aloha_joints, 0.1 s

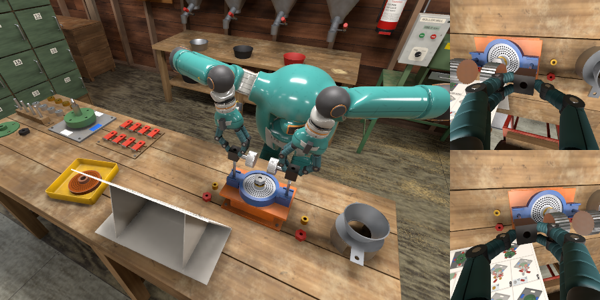R joints 143 65 -88 95 124 -87 -30, 496 -99 229, -1 18 -98, 0 98 18, 28, tips 0 -21 144, 12 25 147, -12 24 147. L joints 147 65 -95 95 -54 83 149, 497 97 228, 0 -19 -98, 0 98 -19, 28, tips 0 22 145, 12 -23 147, -12 -23 147. Torso joints 372. Base. Camera 1025 134 726, -68 -34 -66, -44 90 -1
[2.574, 1.134, -1.656, 1.666, -0.939, 1.456, 2.600, 0.22, 0.000, 0.022, 0.145, 0.012, -0.023, 0.147, -0.012, -0.023, 0.147, 2.497, 1.134, -1.544, 1.656, 2.162, -1.520, -0.518, 0.22, 0.000, -0.021, 0.144, 0.012, 0.025, 0.147, -0.012, 0.024, 0.147, 0.372, 0.000, 0.000, 0.000]

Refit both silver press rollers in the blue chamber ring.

[2.575, 1.140, -1.651, 1.667, -0.934, 1.455, 2.597, 0.10, 0.000, -0.006, 0.132, 0.012, 0.001, 0.137, -0.012, 0.001, 0.137, 2.497, 1.139, -1.539, 1.657, 2.168, -1.519, -0.520, 0.11, 0.000, 0.005, 0.132, 0.012, 0.000, 0.137, -0.012, -0.001, 0.137, 0.372, 0.000, 0.000, 0.000]
